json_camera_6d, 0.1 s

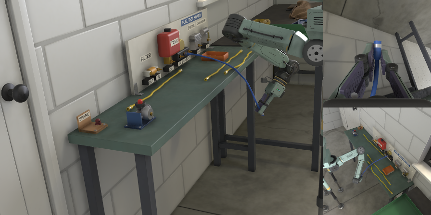R 473 13 1976, -54 84 7, 13 16 -98, 12. Base. Camera 1361, -9 -93 -35
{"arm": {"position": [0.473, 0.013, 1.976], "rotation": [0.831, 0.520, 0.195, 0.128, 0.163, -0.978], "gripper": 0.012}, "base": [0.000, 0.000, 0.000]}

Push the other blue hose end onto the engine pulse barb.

{"arm": {"position": [0.473, -0.003, 1.981], "rotation": [0.848, 0.473, 0.239, 0.157, 0.207, -0.966], "gripper": 0.000}, "base": [0.000, 0.000, 0.000]}
